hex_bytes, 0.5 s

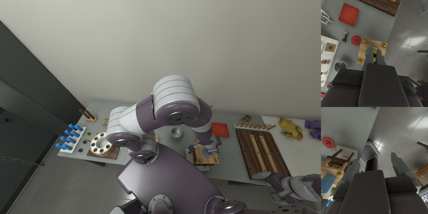R 505 653 -7, -1 100 0, 48 0 -87, 92. L 288 611 171, 52 86 4, 7 0 -100, 12. Base. Head 39 54. Camera 970, 0 81 58, 100 0 0

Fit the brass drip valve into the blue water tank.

80180380180080080004E7C280185D800800800FF8800800800800800
